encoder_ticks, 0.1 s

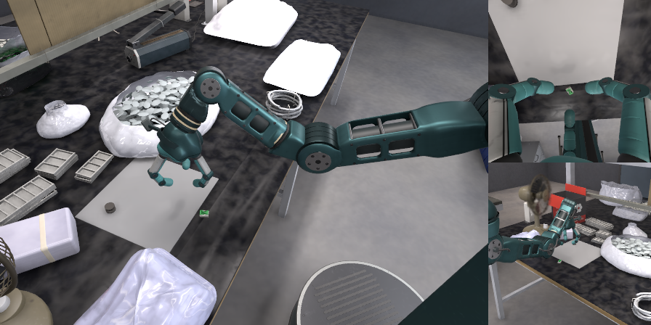R joints -61 59 65 24 -91 148, 333 549 104, 0 0 -100, 18 -98 0, 55, tips 0 -36 141, 31 18 141, -31 18 141. Torso joints 477. Camera -181 626 648, 66 -29 -69, -35 -93 6
1354,2723,2786,2322,1014,3736,55,0,-36,141,31,18,141,-31,18,141,477

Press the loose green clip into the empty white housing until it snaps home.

done
